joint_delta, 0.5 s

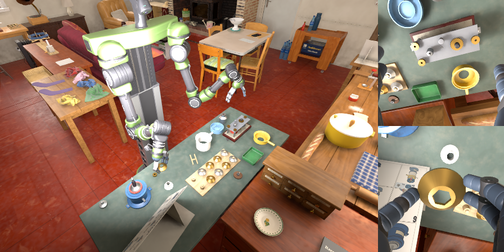R joints -2 0 130 -38 -108 -132, 436 -271 1001, 1 1 -100, -42 91 1, 51, tips 0 -34 145, 12 34 146, -12 34 147. L joints 35 9 133 -23 -106 -158, 385 480 1067, 0 0 -100, 34 94 0, 126, tips 0 75 145, 12 -74 147, -12 -74 147. Torso joints 666. Base. Camera 1036 -610 1875, -55 51 -66, 70 71 -3

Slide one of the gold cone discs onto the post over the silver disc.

R709505562503467423485t500505499i500497499m500497499 B500500500
